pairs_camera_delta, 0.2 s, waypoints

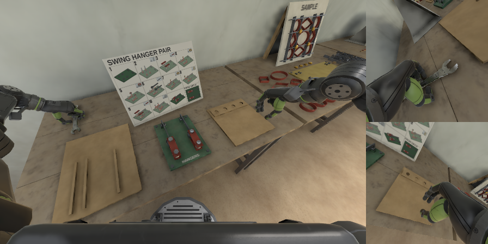R 318 -36 479, 1 65 76, -25 -74 63, 24, tips 15 27 124, 24 66 125, 6 66 125, -10 40 66, -21 39 59. L -546 -4 627, 2 63 78, -87 40 -30, 16, tips 17 -26 106, 17 -69 108, 6 -44 74, -10 -40 66, -22 -39 60. Base. Head 0 50. Camera 463, 0 -64 -77

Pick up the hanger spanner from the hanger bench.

R: position x=+0 y=+0 z=+0 grip=-1 thumb thumb_x=+0 thumb_y=+0 thumb_z=+0 index index_x=+0 index_y=+0 index_z=+0 middle middle_x=+1 middle_y=+0 middle_z=+0 ring ring_x=+0 ring_y=+0 ring_z=+0 little little_x=+0 little_y=+0 little_z=-1 | L: position x=+0 y=+2 z=+1 rotation rx=-0.1 ry=-0.1 rz=+0.1 grip=+1 thumb thumb_x=+0 thumb_y=+0 thumb_z=+0 index index_x=-1 index_y=+0 index_z=+0 middle middle_x=+0 middle_y=+0 middle_z=+0 ring ring_x=+0 ring_y=+0 ring_z=-1 little little_x=+0 little_y=+0 little_z=+0 | base forward=+0 left=+0 turn_left=+0.0
